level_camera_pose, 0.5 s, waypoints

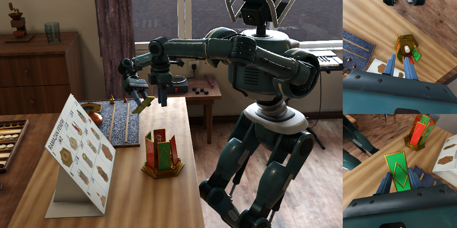R -145 750 1733, 41 58 -71, -67 -34 -66, 45. L -52 628 1460, 1 100 -1, 35 -1 -94, 24. Base. Camera 880, -1 42 91, 100 3 0
R464688683541558429433466434045 L487657615501600499535499406024 B500500500

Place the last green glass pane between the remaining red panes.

R479679655549516414414490449035 L487648637501600499547499412024
